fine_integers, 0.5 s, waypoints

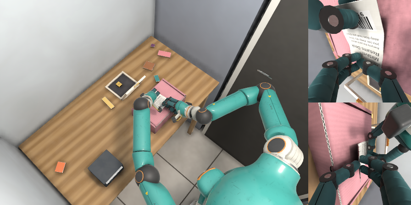R 544 -196 915, 83 7 -55, 55 3 83, 0, tips 0 -7 144, 12 6 146, -12 6 146. L 631 -191 900, 28 -61 -74, 10 79 -61, 0, tips 0 2 144, 12 -6 146, -12 -6 146. Base. Camera 199 283 2023, 31 -35 -88, -71 -70 3
54405,-19580,91486,15791,16981,9231,0,0,-709,14436,1151,638,14598,-1152,579,14643,63137,-19064,90049,11,26764,-9350,0,0,240,14420,1151,-578,14642,-1152,-578,14597,0,0,0

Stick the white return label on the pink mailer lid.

54419,-19654,91425,15787,16980,9241,0,0,-71,14084,1151,27,14340,-1151,-160,14312,61015,-19187,89449,-11,26767,-9313,83,0,196,14454,1152,-428,14528,-1151,-380,14548,40,0,-3
